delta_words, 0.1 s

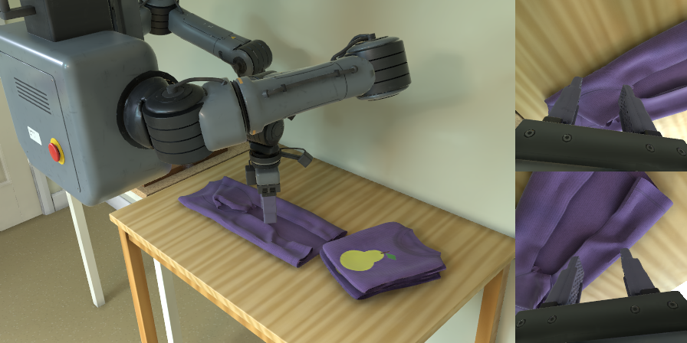R -12 695 1098, 1 100 0, 9 0 -100, 52. L -34 686 1303, -1 100 0, 11 0 -99, 51. Base. Camera 777, -3 47 88, 100 5 0

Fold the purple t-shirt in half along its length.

R right 4 near 7 ccw 6 tipright 1 close 4 L right 15 near 12 ccw 6 close 3 B500500500
